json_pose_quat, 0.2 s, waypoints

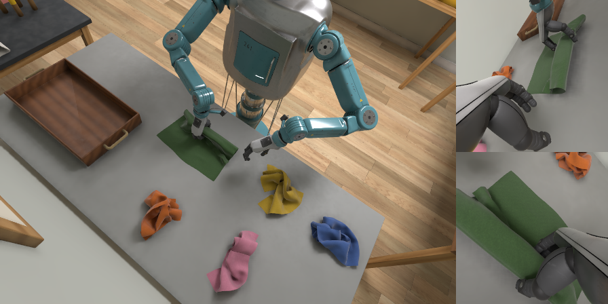R 448 -8 838, -50 0 -87, 87 0 -50, 31, tips 16 23 124, 21 68 125, 4 69 125. L 435 247 901, 0 1 -100, -77 64 0, 50, tips 15 -14 124, 21 -79 125, 4 -79 125. Base. Camera 949 357 1792, -44 -20 -87, -60 79 12
{"right": {"position": [0.448, -0.008, 0.838], "rotation": [0.182, -0.682, -0.685, 0.182], "gripper": 0.031, "thumb": [0.016, 0.023, 0.124], "index": [0.021, 0.068, 0.125], "middle": [0.004, 0.069, 0.125]}, "left": {"position": [0.435, 0.247, 0.901], "rotation": [0.001, -0.424, 0.906, 0.002], "gripper": 0.050, "thumb": [0.015, -0.014, 0.124], "index": [0.021, -0.079, 0.125], "middle": [0.004, -0.079, 0.125]}, "base": [0.000, 0.000, 0.000]}

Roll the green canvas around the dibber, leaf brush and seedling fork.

{"right": {"position": [0.434, -0.009, 0.841], "rotation": [0.232, -0.667, -0.669, 0.232], "gripper": 0.017, "thumb": [0.017, 0.035, 0.121], "index": [0.021, 0.060, 0.123], "middle": [0.004, 0.064, 0.124]}, "left": {"middle": [0.004, -0.080, 0.125]}}
